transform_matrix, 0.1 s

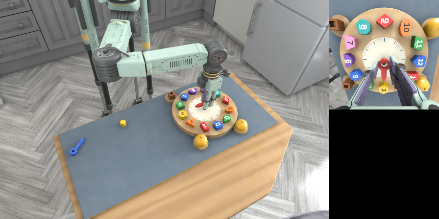R 663 156 84, 0 0 -100, 100 -7 0, 28. Base. Camera 1205 -324 838, -58 31 -75, 47 88 0
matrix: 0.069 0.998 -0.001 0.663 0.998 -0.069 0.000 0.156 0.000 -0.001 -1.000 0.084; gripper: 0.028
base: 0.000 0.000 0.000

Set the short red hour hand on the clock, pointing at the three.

matrix: 0.069 0.998 0.000 0.663 0.998 -0.069 0.001 0.156 0.001 -0.001 -1.000 0.078; gripper: 0.019
